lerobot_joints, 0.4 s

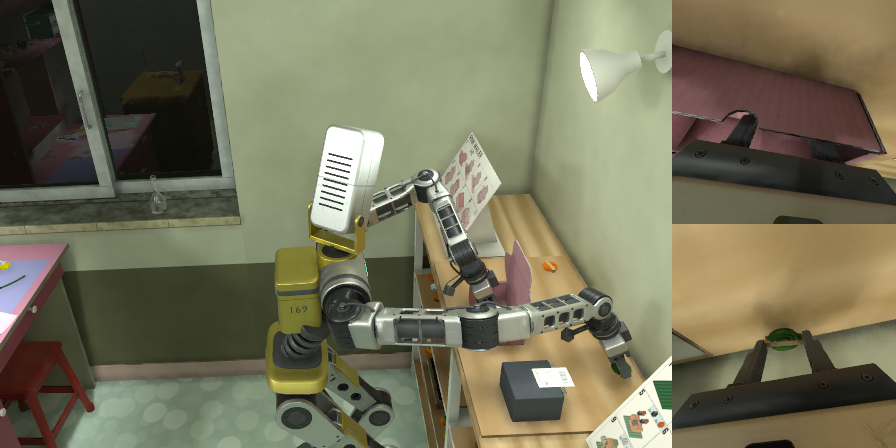R joints 104 27 -113 47 -80 61 -157, 692 -275 56, 45 -2 -89, 5 100 0, 50. L joints 108 16 -106 105 -104 74 -90, 469 4 30, 45 -2 -89, 5 100 0, 62. Torso joints 315. Base. Camera -16 -1353 1121, 4 86 -50, 100 -7 -4
{"right_j1.pos": 103.6, "right_j2.pos": 26.5, "right_j3.pos": -113.4, "right_j4.pos": 47.2, "right_j5.pos": -79.7, "right_j6.pos": 61.1, "right_j7.pos": -156.6, "right_grip.pos": 45, "left_j1.pos": 107.9, "left_j2.pos": 16.1, "left_j3.pos": -105.9, "left_j4.pos": 105.0, "left_j5.pos": -103.8, "left_j6.pos": 73.5, "left_j7.pos": -90.5, "left_grip.pos": 56, "t1.pos": 315.2, "forward.pos": 0.0, "left.pos": 0.0, "turn_left.pos": 0.0}

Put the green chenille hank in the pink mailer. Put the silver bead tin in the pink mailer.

{"right_j1.pos": 109.0, "right_j2.pos": 29.0, "right_j3.pos": -113.2, "right_j4.pos": 53.7, "right_j5.pos": -80.4, "right_j6.pos": 64.9, "right_j7.pos": -153.2, "right_grip.pos": 42, "left_j1.pos": 110.4, "left_j2.pos": 16.9, "left_j3.pos": -103.7, "left_j4.pos": 105.7, "left_j5.pos": -100.6, "left_j6.pos": 75.6, "left_j7.pos": -91.6, "left_grip.pos": 56, "t1.pos": 315.3, "forward.pos": 0.2, "left.pos": 0.0, "turn_left.pos": 0.0}
